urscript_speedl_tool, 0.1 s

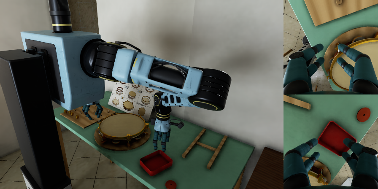R 91 538 717, 0 100 0, -33 0 -94, 56, tips 19 -36 131, 19 36 131, -19 35 131, -19 -36 131. L -290 546 994, 1 100 0, 85 0 52, 31, tips 19 23 131, 19 -24 131, -19 -23 131, -19 23 131. Base. Camera 651, 0 38 92, 100 0 0

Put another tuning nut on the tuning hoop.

speedl(in_tool([0.000, 0.000, 0.000, 0.00, 0.00, 0.00]), a=5) # right
rq_move(128) # right
set_thumb([0.000, 0.000, 0.000]) # right
set_index([0.000, 0.000, 0.000]) # right
set_middle([0.000, 0.000, 0.000]) # right
set_ring([0.000, 0.000, 0.000]) # right
speedl(in_tool([0.211, -0.076, -0.002, 0.00, 0.00, 0.00]), a=5) # left
rq_move(183) # left
set_thumb([0.000, 0.000, 0.000]) # left
set_index([0.000, 0.000, 0.000]) # left
set_middle([0.000, 0.000, 0.000]) # left
set_ring([0.000, 0.000, 0.000]) # left
set_base([0.000, 0.000, 0.00])
